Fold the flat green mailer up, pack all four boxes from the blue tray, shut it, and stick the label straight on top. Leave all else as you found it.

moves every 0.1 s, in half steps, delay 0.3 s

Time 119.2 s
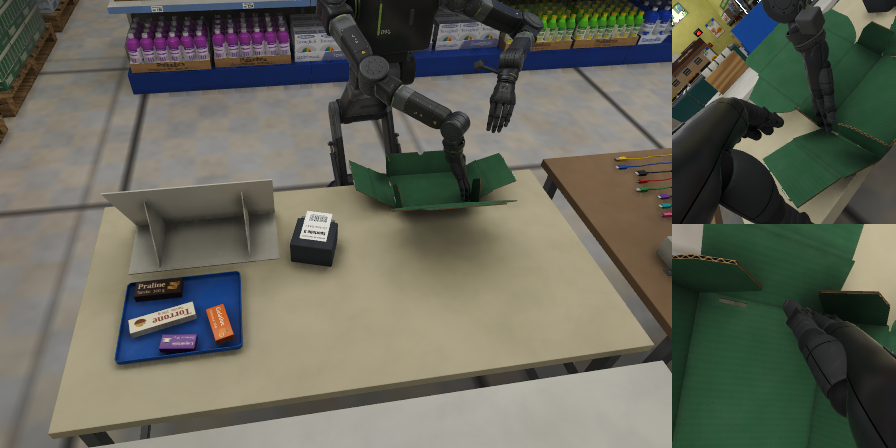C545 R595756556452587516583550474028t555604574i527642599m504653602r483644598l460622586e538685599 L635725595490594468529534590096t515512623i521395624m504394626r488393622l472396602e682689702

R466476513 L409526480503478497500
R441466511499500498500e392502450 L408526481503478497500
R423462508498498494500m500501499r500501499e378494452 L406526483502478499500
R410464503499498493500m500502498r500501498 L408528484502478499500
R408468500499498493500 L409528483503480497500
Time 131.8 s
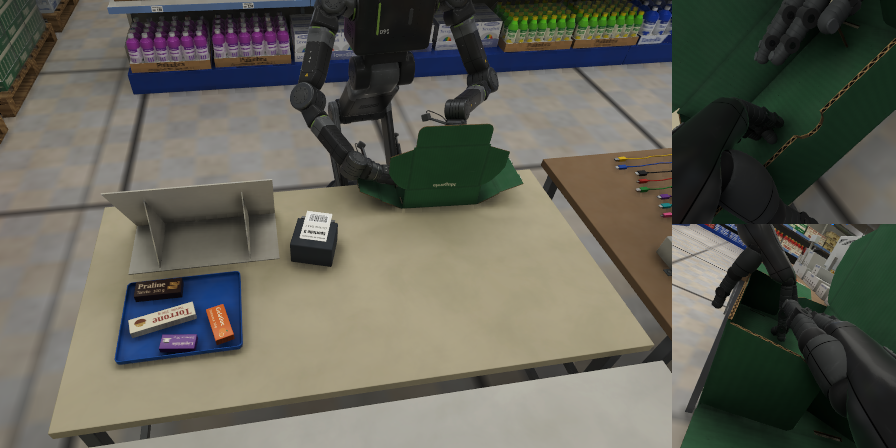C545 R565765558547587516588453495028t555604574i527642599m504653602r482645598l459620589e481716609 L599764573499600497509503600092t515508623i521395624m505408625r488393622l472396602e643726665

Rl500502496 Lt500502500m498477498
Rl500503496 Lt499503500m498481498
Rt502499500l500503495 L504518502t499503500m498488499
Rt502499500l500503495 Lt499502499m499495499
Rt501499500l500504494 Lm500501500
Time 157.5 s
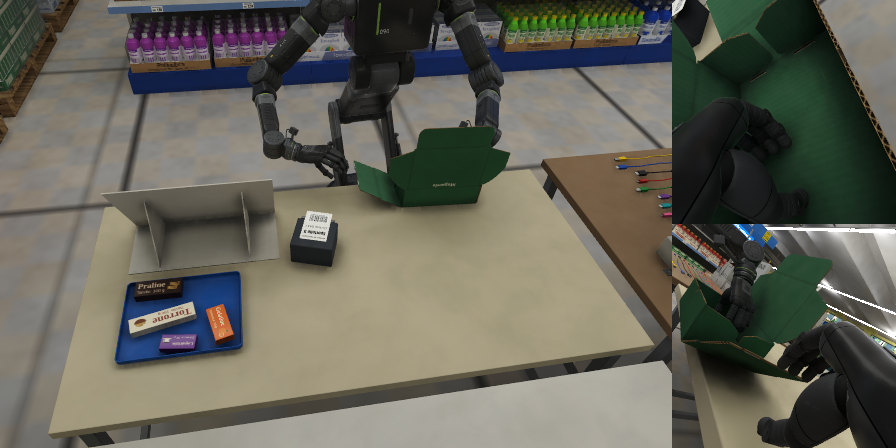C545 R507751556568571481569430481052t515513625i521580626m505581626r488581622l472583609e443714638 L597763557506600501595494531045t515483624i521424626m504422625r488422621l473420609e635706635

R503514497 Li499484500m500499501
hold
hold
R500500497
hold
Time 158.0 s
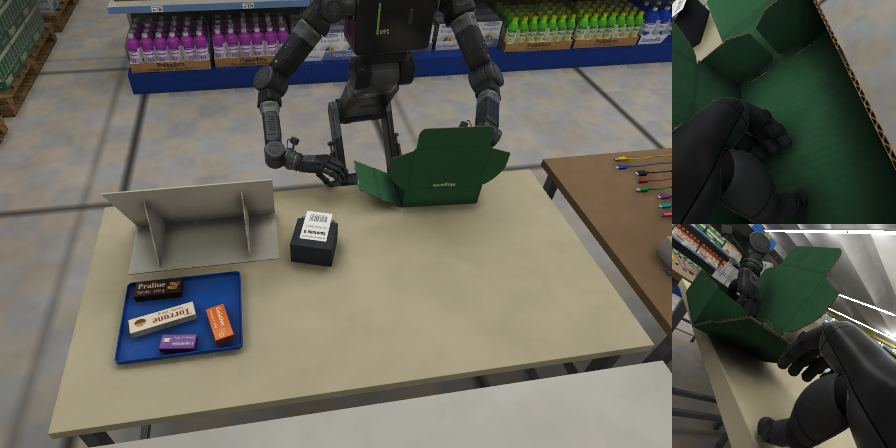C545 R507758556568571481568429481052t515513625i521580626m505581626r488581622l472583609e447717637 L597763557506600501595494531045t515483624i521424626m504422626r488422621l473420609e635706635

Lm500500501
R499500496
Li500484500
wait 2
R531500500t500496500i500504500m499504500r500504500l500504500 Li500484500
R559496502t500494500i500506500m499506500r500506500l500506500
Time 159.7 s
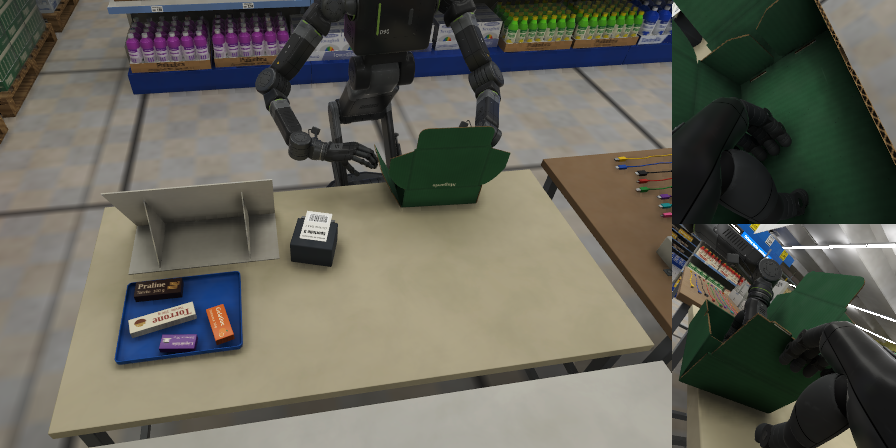C545 R533743557570571491570429491064t515507625i521586626m504587626r488587622l472589609e451715629 L597763557506600501595494531045t515483624i521422625m504423625r488422621l473420609e635706634

R570510498500486500500e549510468
R567512498500486500500i501501500e551508470 Li499487501
R568512500500488500500e549508471 Lm500500501
R565512502500490500500e546508477
R545508504i501504500
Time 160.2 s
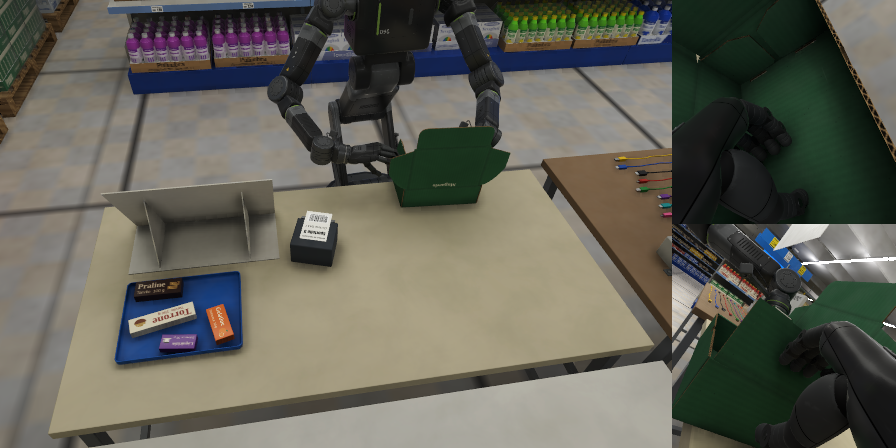C545 R550744557571571500571429500064t515507625i520585625m504587626r488587622l472589609e463717620 L597763557506600501595494531045t515483624i522422625m504423625r488422621l473420609e635706634

Ri500503500
Ri500501500
Ri499499500 Li498487501m499499501
hold
R503504497500500503500t500502500i500498500m500497500r500497500l500496500 Li498487501
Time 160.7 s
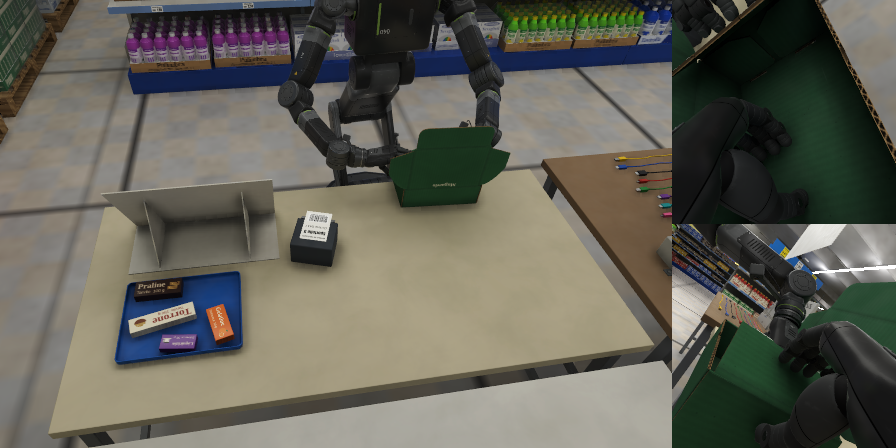C545 R559745558571570503570429503065t515507625i521588625m504587625r488587622l472589609e470719617 L597763557506600501595494531045t515483624i521422625m504423625r488422621l473420609e635706634

R507510496500498516500t500504500i500495500m500495500r500495500l500494500
R512518498500496531500t500504500r500495500l500495500 Li499488501m500499500
R510522497500498540500t500504500i500495500r500495500l500495500
R509524498500500540500t500504500i500495500m501495500r500495500l500495500
R506522498498500538500t500504500i500499500m501499500r500495500l500495500
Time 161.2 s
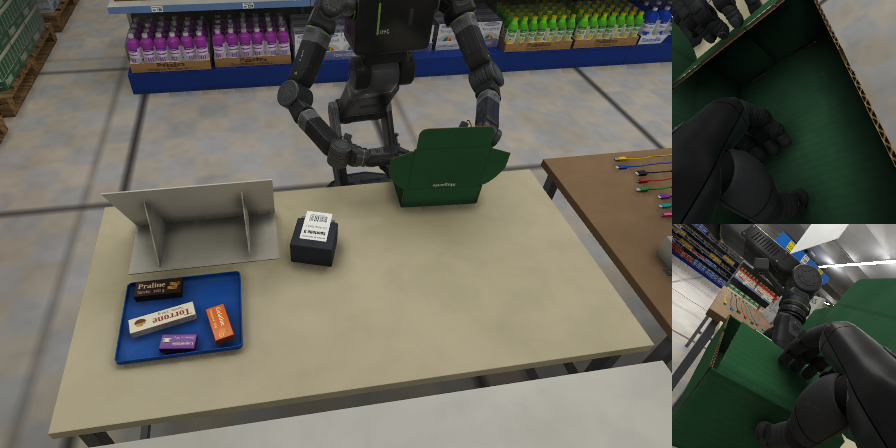C545 R560747558563577504577437504059t515510625i521584625m503585625r488583622l472583609e469716615 L597763557505600501595494531045t515483624i521423626m503423626r488422621l473420609e635706635

R506522498498500538500t500504500i500501500r500495500l500495500 Lm501500500
R506524498500500540500t500504500r500495500l500495500 Li500488500
R506524498498500538500t500504500m500501500r500501500l500495500 Lm500501500
R503526497500500537500t500504500r500501500l500495500e515470469
R500526497500500534500t500504500l500495500
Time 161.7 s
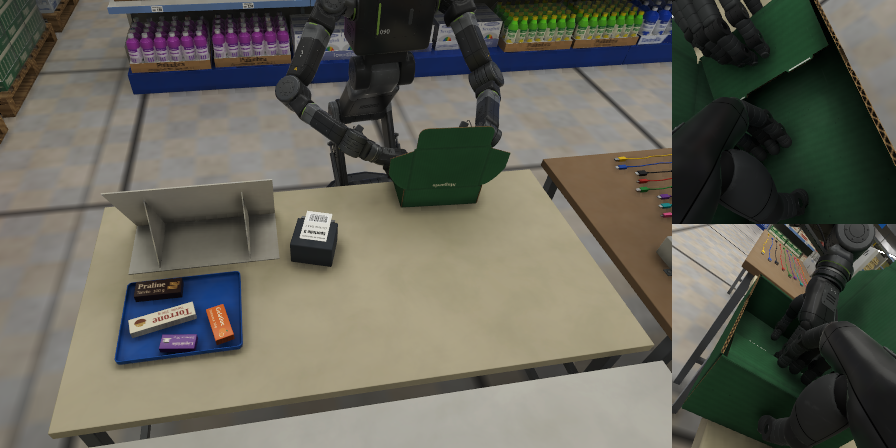C545 R561753558533594502594467505052t515516625i521582625m504584625r488577622l472575609e469709607 L597763557505600502595494531045t515483624i521423626m504422626r488422621l473420609e635706634

R497522497501500528500t499504500r499500500l500495500
R497518497498500523500t499504500r499500500l501500500
R496512498500500516500t500504500 Li500489500
R496508498502500512500t500504500l500501500
R493502498t500504500r501500500
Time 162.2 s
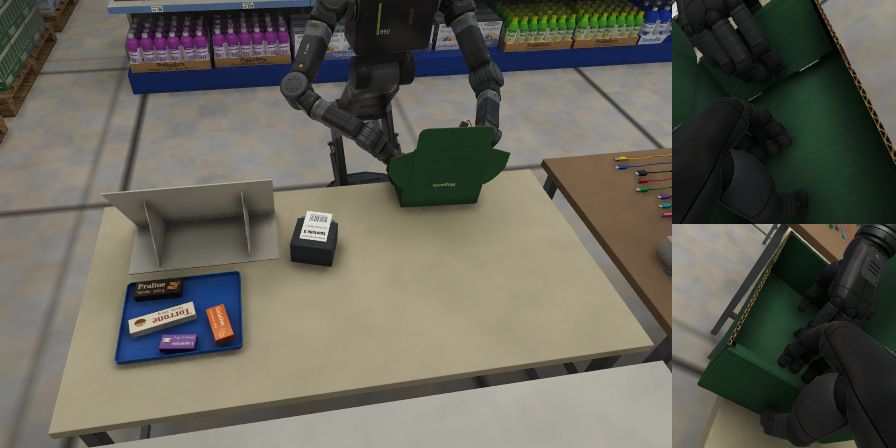C545 R560759558506600500600494505047t515522625i521583625m504584625r487579621l472570609e474703601 L597763557505600501595494531045t515483624i521423626m504423625r488422621l473420609e635706634

R493498498t500504500
R492496497t500504500 Li499489501
R492494497500500500500t500504500l500499500
R492492497t500504500r500499500l500499500
R492492497t500503500r500499500l500499500
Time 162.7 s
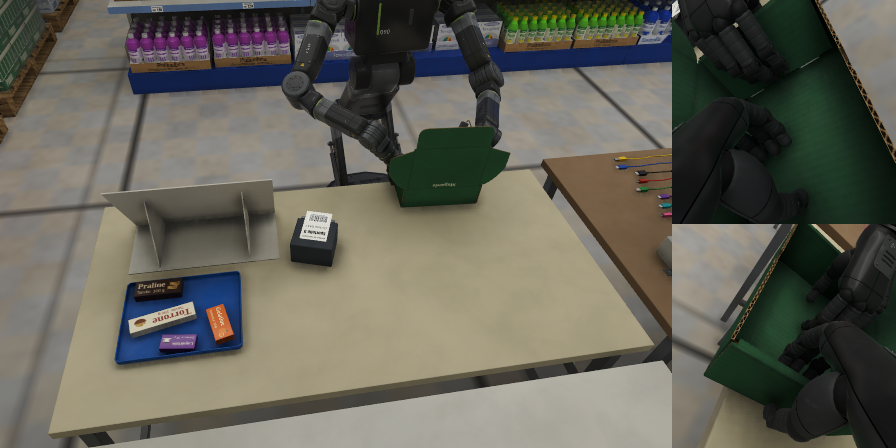C545 R558760558500600500600500506041t515528625i521583625m504584625r488580622l472573609e474702600 L597763557505600501595494531045t515483624i521423625m504423625r488422621l473420609e635706634

R495492497t500503500r500499500l500499500
R495492497t500504500r500499500l500499500
Rr500499500l500499500
R497494497t500504500r500499500l500499500 Li499490501
Rt500503500r500499500l500499500
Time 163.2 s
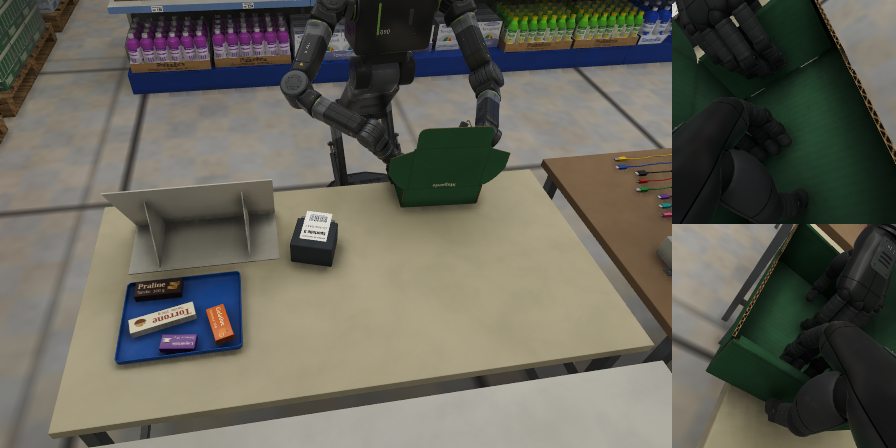C545 R557758558500600500600500506035t515533625i521583625m504584625r488581622l472575609e473701600 L597763557505600501595494531045t515483624i521423625m504423625r488422621l473420609e635706634

Rt500504500r500499500
Rt500504500r500499500
Rt500501500r500500499l500503500 Lm500499500
Rt501513494i500492499m500496499r500498499l500504500
Rt503526487i500484498m500491498r500496499
Rt504534480i499478496m500488497r500494500
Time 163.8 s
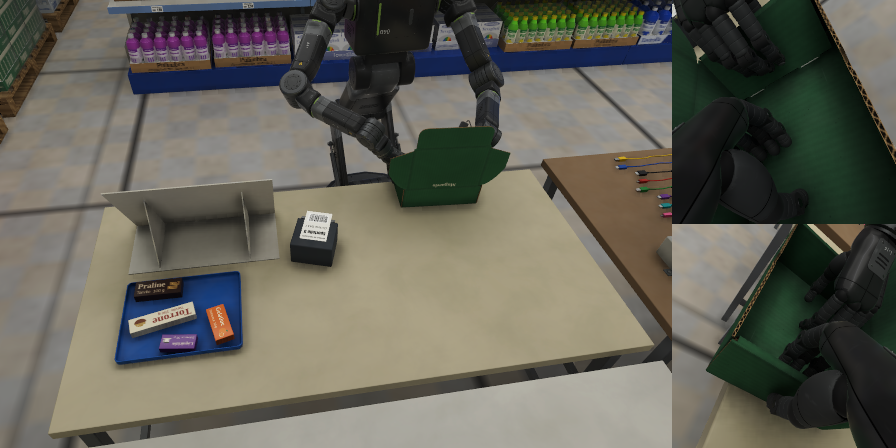C545 R556757558500600500600500506031t516538625i521583626m504585626r488583622l472577609e473701600 L597763557505600501595494531045t515483624i521423625m504423625r488422621l473420609e635706634

Rt504531483i499482497m500491499r500495500l500499500
Ri499482497m500492499r500495500l500498500 Li499489502
hold
Rt504530483r500495500l500498500
hold
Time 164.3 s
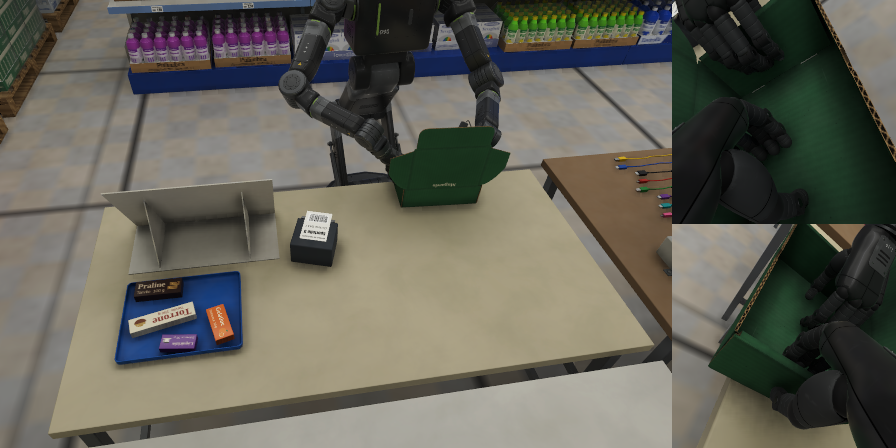C545 R555758558500600500600500506018t516544622i521577625m504578624r488578621l473579609e472701601 L597763557505600502595494531045t515483624i521424625m504423625r488422621l473420609e635706634

hold
hold
R507498499 Li499488500
Lm500501500
Li500487500
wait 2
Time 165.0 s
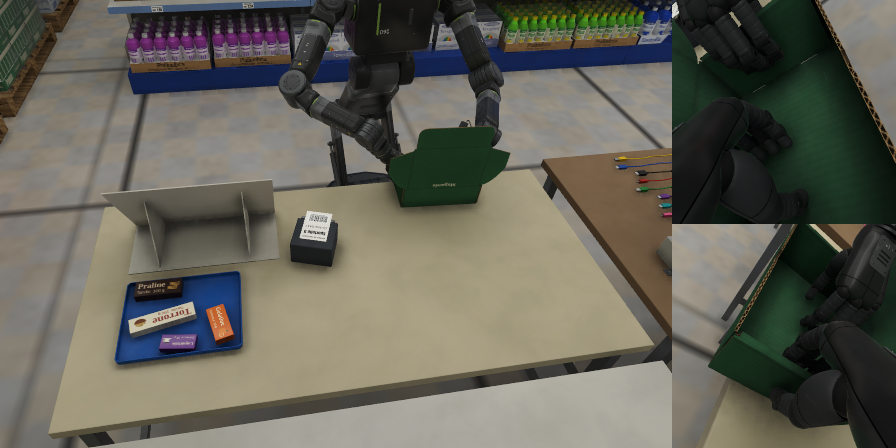C545 R555758558500600500600500506018t516544623i521576625m504578624r487578622l473577609e472701601 L597763557505600502595494531045t515483624i521424626m504423625r488422621l473420609e635706634

Li499488500
R507496499t503529484r501495499l500501500
hold
R509494498
hold
Lm500499500
R507494499
hold
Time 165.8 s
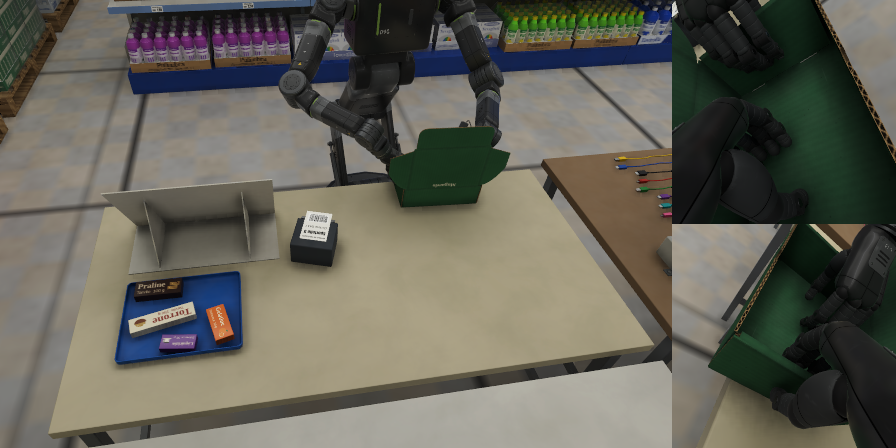C545 R555758558500600500600500506018t516543623i521576625m504577624r488577621l473578609e472701601 L597763557505600502595494531045t515483624i521423625m504424625r488422621l473420609e635706634

Lm500499501
hold
Rl500499500
Rt503528485r500495499
hold
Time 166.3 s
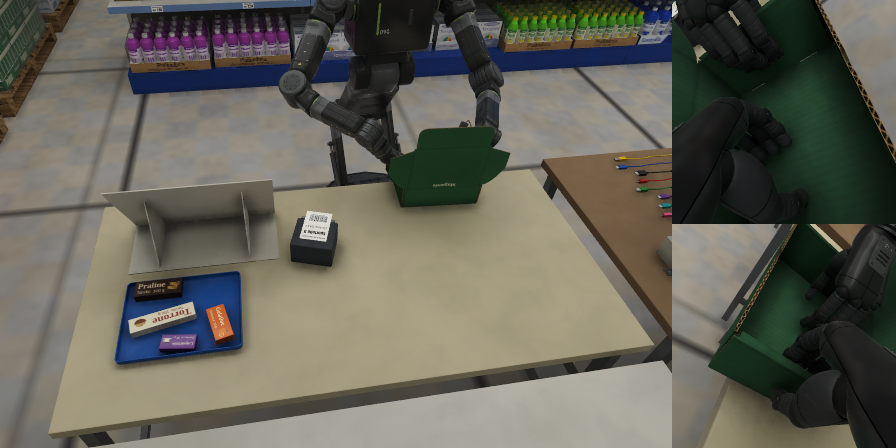C545 R555758558500600500600500506017t516544623i521575625m504577624r488577621l473578609e472701601 L597763557506600502595494531045t515483624i521423625m504423625r488422621l473420609e635706634

hold
Rt503530484i500483496m500493498l500498500 Li499488501
hold
Rl500498500
R510492499
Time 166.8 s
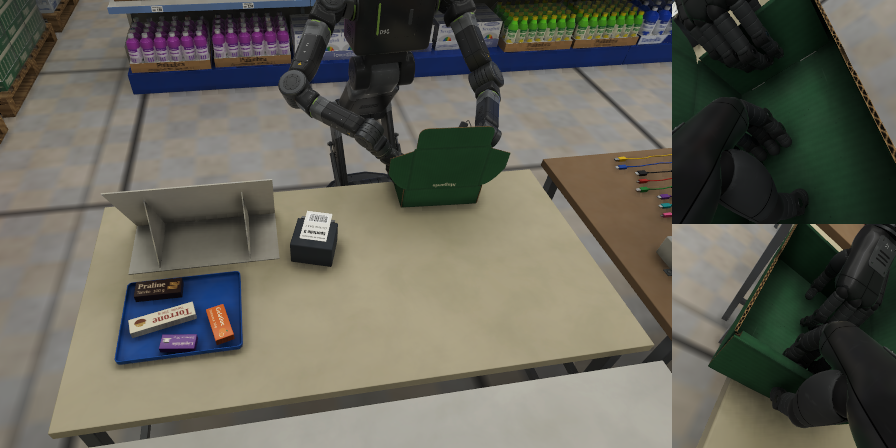C545 R555758558500600500600500506016t516544623i521574625m504576624r488576621l473576609e472701601 L597763557506600501595494531045t515483624i521423625m504423625r488422621l473420609e635706634

R510490499r500496499
Rt503529485m500494499r500496499l500498500
Ri499485496
R513488500t502529485i499485496m500494499r500496500
Rt502529485i500486496m500494499l500498500
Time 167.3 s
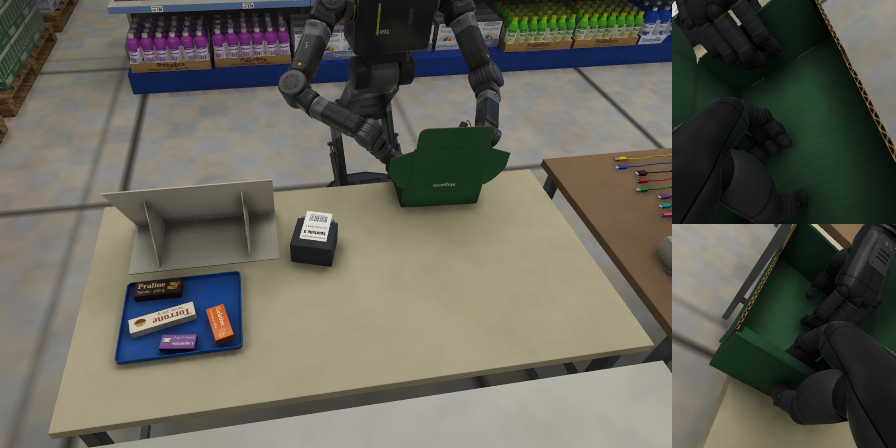C545 R555758557499600500600501505009t516547622i521571624m504573623r488573620l473574609e472701601 L597763557506600502595494531045t515483624i521424625m504424625r488422621l473420609e635706634

Ri500487496r500497500 Lm501498501
R516490500t503529484m500495498r500497500l500498500
R516490500l500498500 Li499487501m500497501
R516488500r500497500 Lm500497501
Rr500496499 Li499486501
R516486500
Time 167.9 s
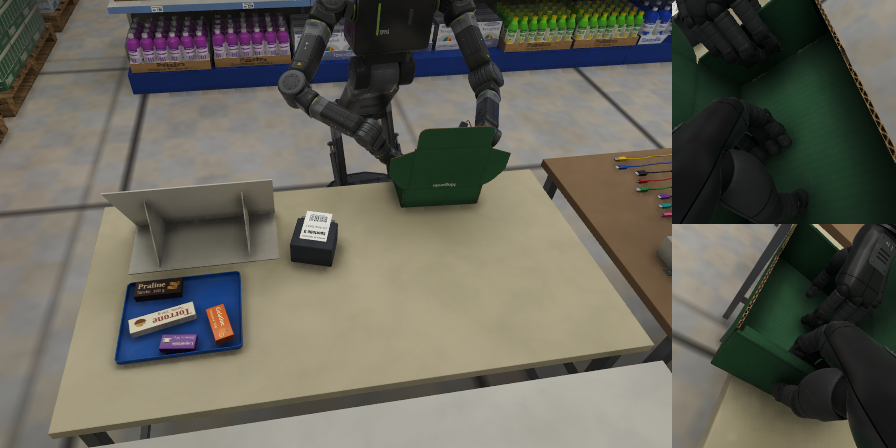C545 R554758557499600500600501505004t515549623i521567624m504569623r487570621l473571609e472701601 L597763557506600502595494531044t515483624i521424625m504424625r488422621l473420609e635706634

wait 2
Lm500497501
R516484500
Rr501496499
R514482498m500496499
Rl499500500
Rt503530484l499498500
Rt503531484m501495499l500498500 Li500486501
Lm500496500
R503500500500500500500t504531483l501499500
Lm499497500
R503498500
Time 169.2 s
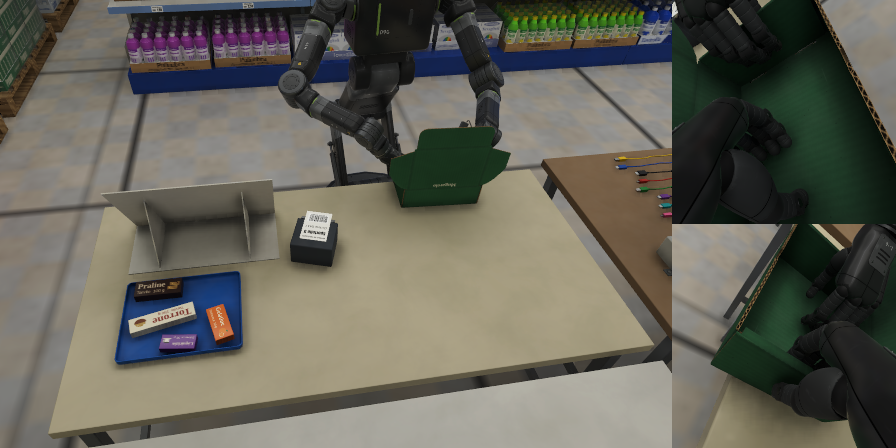C545 R555757557499600501600501506004t515549624i521567624m504569624r488570621l472570609e472701600 L597763557506600502595494531045t515483624i521423626m504423625r488423621l473420609e635706634

Ri500486496l500498500 Lm500501500
R502500499500500500500 Lm500503500
hold
R502500499 Lm500502500
hold
Rt503528485i499487497 Li499487500
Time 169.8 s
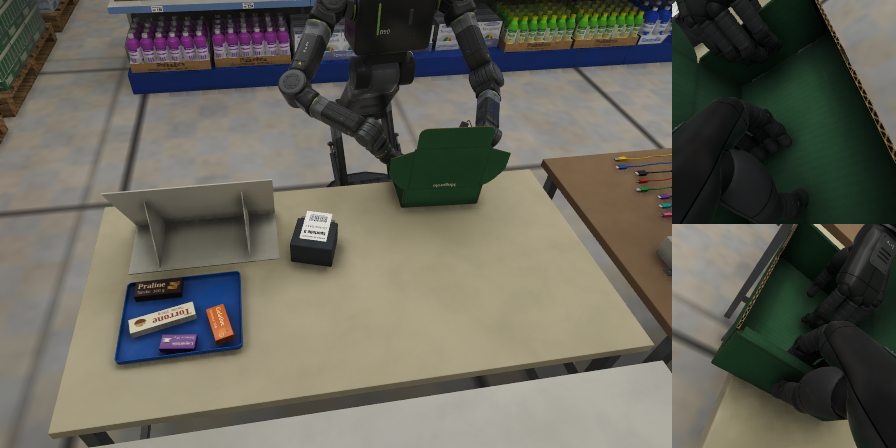C545 R554757557498600500600502506004t515550624i521568624m505569624r488570621l473571609e472701600 L597763557505600501595494531046t515483624i521423626m504422625r488422621l473420609e635706634

R506496500t501514494i500494499m500497499r500498499l500499500
R513488500500502497500t500499500i501500500m500500501r500501500l500501500
R516486500499502496500i500501500m500501500
R513486500t500500499i500502500m500502500r500502500l500502500
Rt500502498i500503500m500503500r500503500l500503500
Rt501502497i500504500m500504500r500504500l500504500
Ri500502500m500502500r500502500l500502500
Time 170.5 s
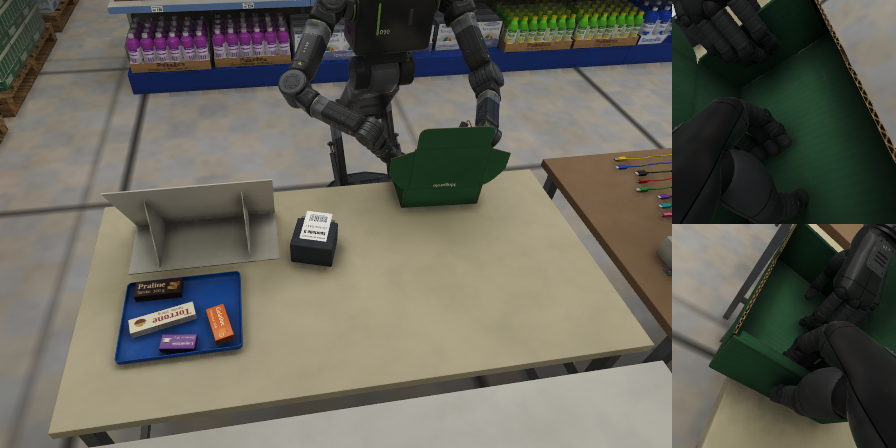C545 R556756558499600500600501505011t515543625i522568624m505570624r488571621l473571609e472701600 L597763557506600502595494531045t515483624i521423625m504424625r488422621l473420609e635706634

Rt501504497i500499500m500499500r500499500l500499500
R504482499502498499500i500497500m500497500r500497500l500497500 Lm501499500
R504456499502496499500i500496500m500496500r500496500l500496500 Li500487501
R506436498500496500500t501506498i500496500m500496500r500496500l500496500
R507430499500496500500t501507497i500496499m500496499r500496500l500495500
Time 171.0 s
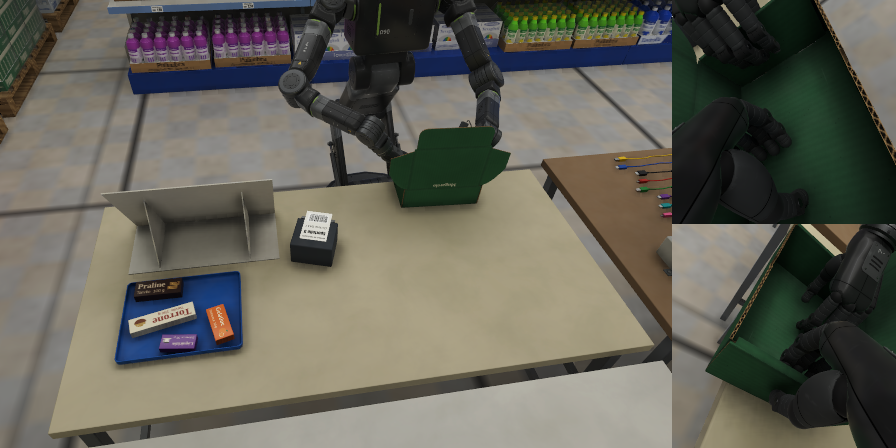C545 R556755558500600500600500505016t515541623i522571625m505572624r488573621l473574609e472700600 L597763557505600501595494531045t515483624i521423625m504423625r488422621l473420609e635706634

R497446500500496500500t501508497i500496500m500496500r500495500 Lm499500500
R479476497t500504498i500496500m500496500r500495500
R474502494t499491502m500497501
R485516497t499483503i500499501r500499501
R496520498i500501501
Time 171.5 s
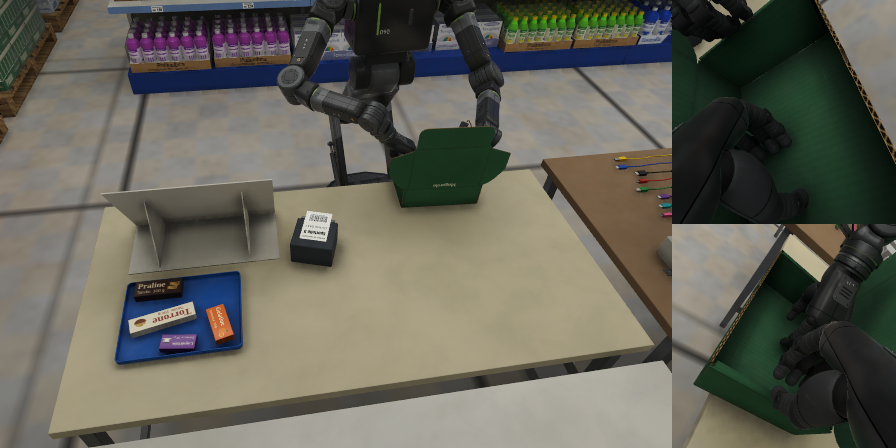C545 R556742558500600500600500509004t516547621i522565624m505566624r488567621l473568609e470695598 L597763557505600501595494531045t515483624i521423625m504423625r488422621l473420609e635706634

R500520497
R502520499t500496501m499500500
R499526498i499502501
R496530498
Ri499505502m500502501
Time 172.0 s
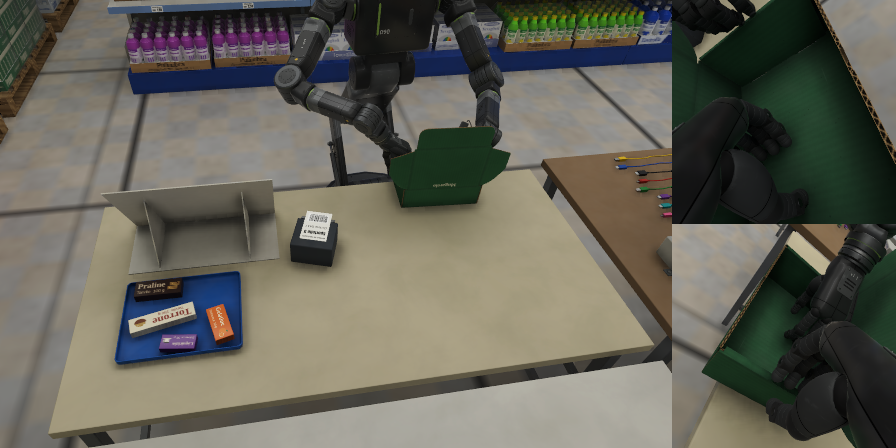C545 R554744557501600500600499509017t515531624i522562625m505564625r488565622l473567609e469697599 L597763557505600501595494531045t515483624i521423626m504423625r488422621l473420609e635706634

Ri500506502 Li501489500
Ri500507502m500503502
Ri500508503
Ri500509503m500503502
Rm500504502 Li501490501
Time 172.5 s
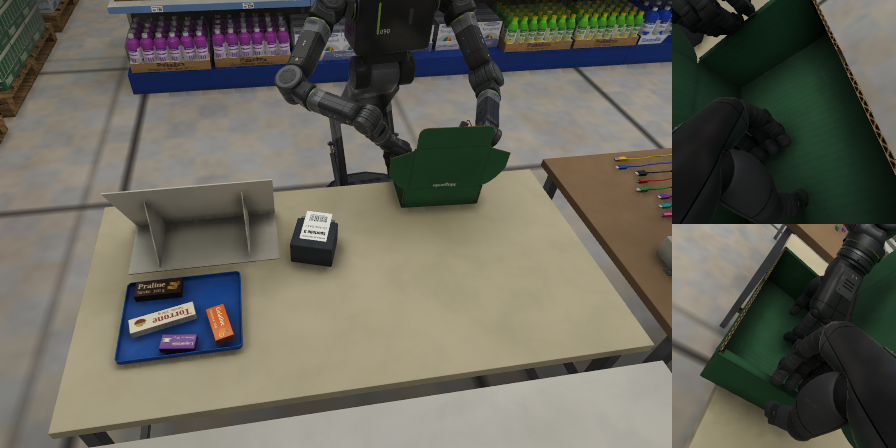C545 R554745557502600500600498509017t515529624i521560624m504563624r488565622l473567609e469697599 L597763557506600501595494531046t515483624i520422625m504423625r488422621l473420609e635706634

Ri499510503
R496514498m500503502
R497492497i499511502
R510484497 Li501490501
R526486499i501501500
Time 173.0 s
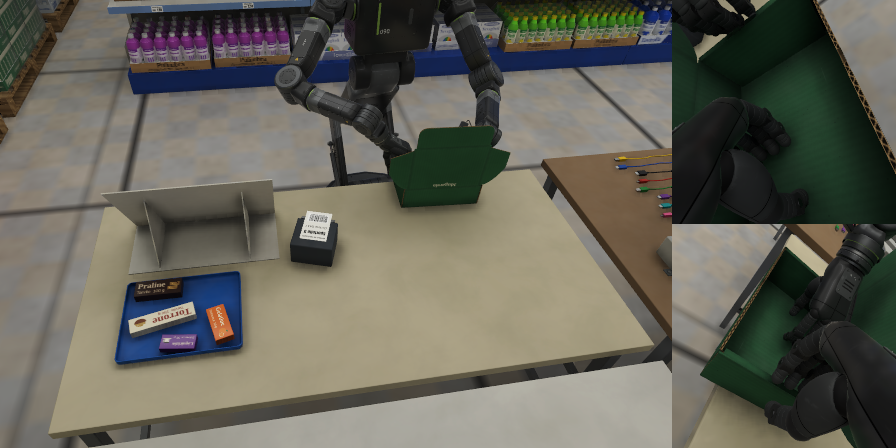C545 R554744557502600500600498509019t515529624i521562625m504564625r488565622l473567609e469697599 L597763557506600501595494531046t515483624i521422625m504423625r488422621l473420609e635706634

R527498504i501494499m500498499
R513508502
R502522499i500495499e501502502
R499538498 Lm501501500
R499546498
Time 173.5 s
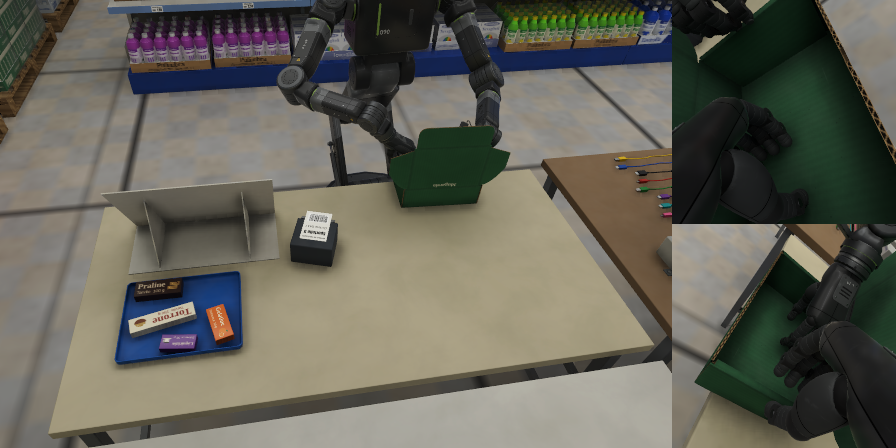C545 R557743558500600500600500509022t515529624i521567626m504566626r488565622l473567609e472697598 L597763557505600501595494531045t515483624i522423625m504423625r488422621l473420609e635706634

R500548500
R502534499
R500516500
Lm499500500
Li499490501
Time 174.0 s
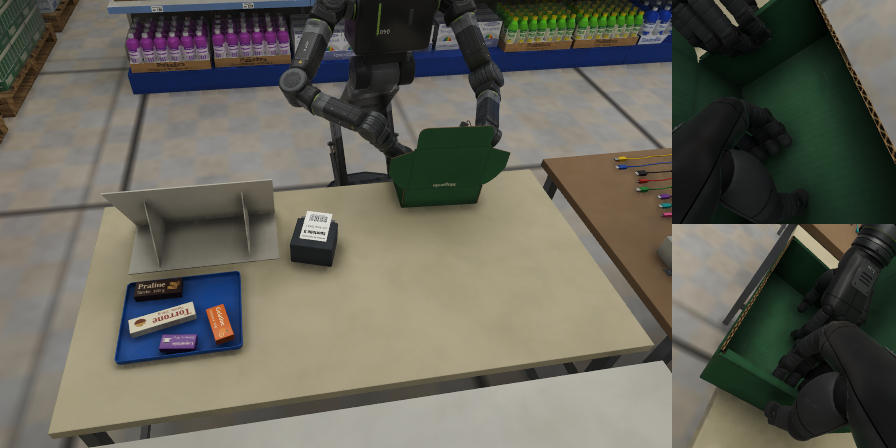C545 R557753558500600500600500509020t515529624i521564626m504565626r488565622l473567609e473700599 L597763557505600501595494531045t515483624i522423625m505424625r488422621l473420609e635706634

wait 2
Li499490502
R502500499
hold
Li500489501
hold
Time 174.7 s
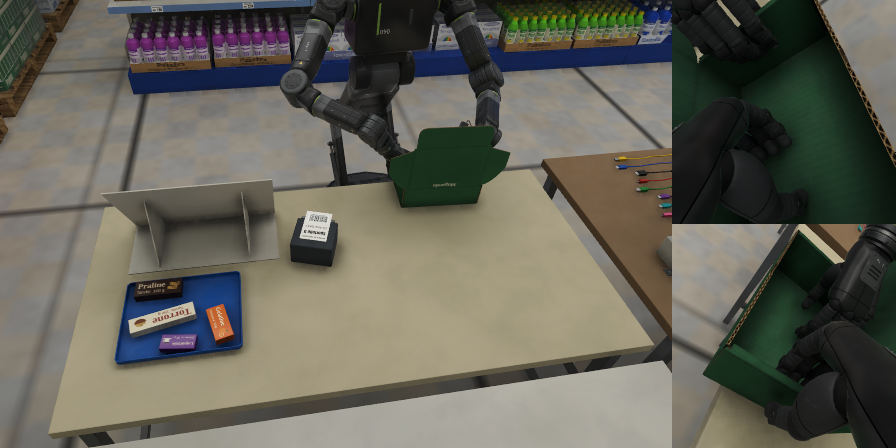C545 R557754558500600500600500509020t515529624i521564626m504565626r488565622l473567609e473700600 L597763557505600501595494531044t515483624i521424626m504424625r488422621l473420609e635706634

Li500488500
Rt500503500i500496500m500496500r500496500l500496500
Rt500505500i500494500m500494500r500495500l500495500 L505522506
Rt500505500i500494500m500494500r500495500l500495500 L502516506
Rt500505500i500494500m500494500r500495500l500494500 L502512506
R499500493500496500500t500505500i500494500m500494500r500495500l500494500 L500508503503496495500
R493500461500482500500t500500499m500499500r500494500l500494500 L492508491502480496500
R488500434500470500500t501513495i499493497m500496498r500494500l500494500 L486508480502470496500i500491500
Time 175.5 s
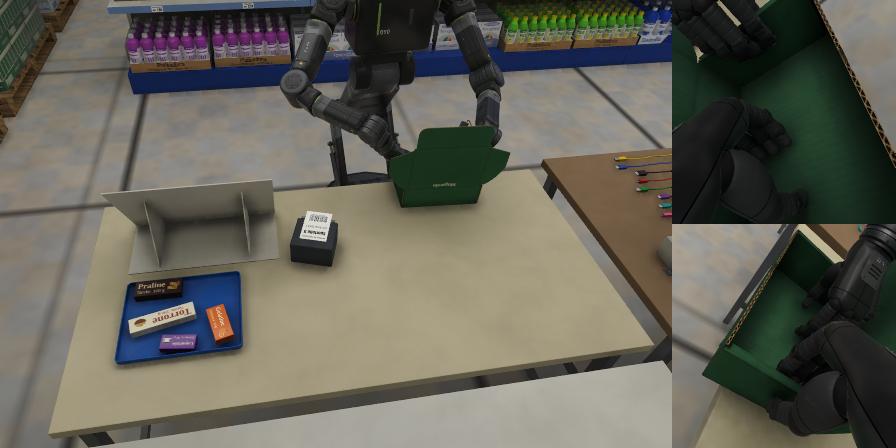C545 R557754557500600500600500509009t515534625i521558626m504558626r488559622l473561610e473700599 L597763557506600502595494531045t515483624i521422626m504424625r488422621l473420609e635706635

R492500451500478500500t503527489i499488494m500494496r500497499 L490508485500478497500i501493499
R499500480t504536483i499485492m501492495r500495498 L496508495500490497500i501495499
Rt504534484l500497499 Li501496500
Rt503534484
R501498502500500500500l501496499 Li500497501 B501499501
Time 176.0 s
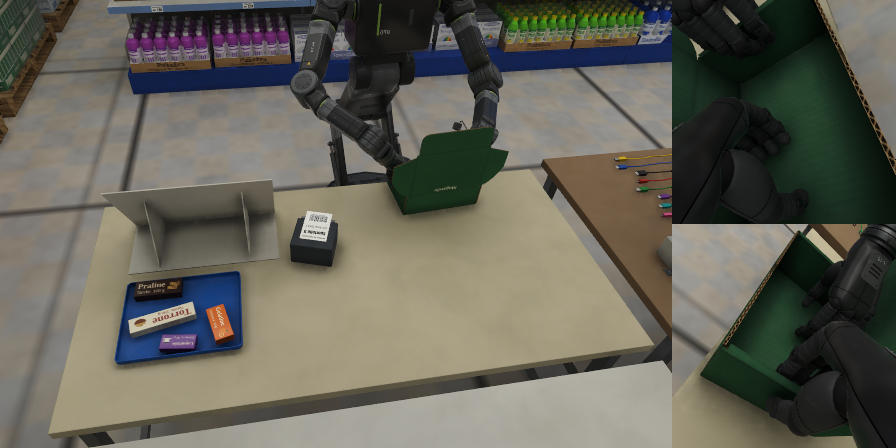C545 R556754548500600501597500524004t516535624i521554625m504555625r487555622l473554610e482698595 L596763553506600503589493545047t515483624i521419625m504424625r488422621l473420609e634707634

Li500498501 B505495506
R501498502 Li500499500 B512486514
L498508501 B521476523
Li500501500 B529468531
Rm500493497r501494497 B535461538
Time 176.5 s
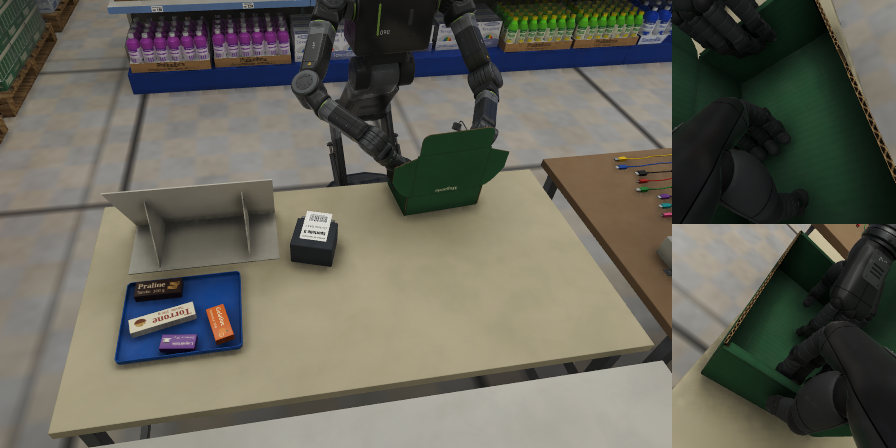C545 R557754546499600500596501527004t516535624i522554625m505555624r487554622l473554610e482698591 L597763552506600503588493547047t515483624i521419626m504424625r488423621l473420609e633707633

Li500501501 B539456543
B543453548
B545452549
Li501500500 B543454547
B541455544
